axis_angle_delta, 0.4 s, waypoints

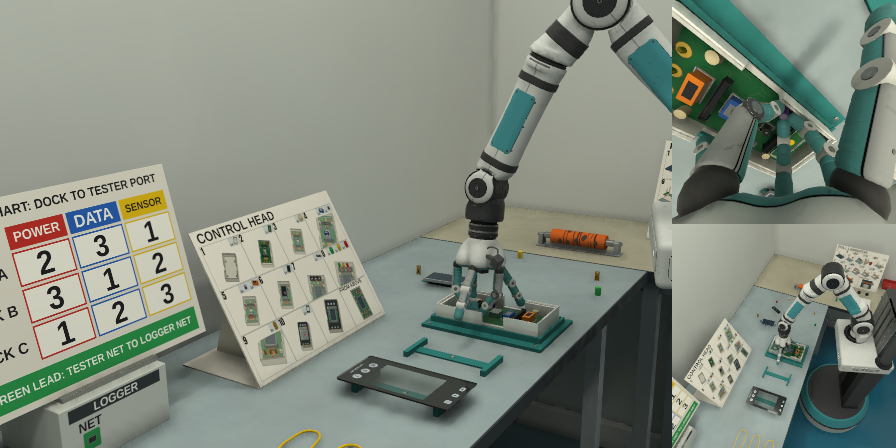R 489 19 44, 4 13 -99, 89 -46 -3, 11, tips 0 -13 148, 107 -35 134, 7 11 146, -9 12 147, -106 -34 135. Base. Camera 243 1524 616, 33 -91 -25, -94 -34 -3

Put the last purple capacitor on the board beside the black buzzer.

position: 0.0 -0.1 0.0; rotation: -0.47 0.71 0.52 0.1; gripper: 1.9; thumb: 0.0 -0.3 0.0; index: 0.0 -0.1 -0.1; middle: 0.4 0.5 0.1; ring: -0.1 0.2 0.0; little: -0.1 0.0 -0.1
base: 0.0 0.0 0.0
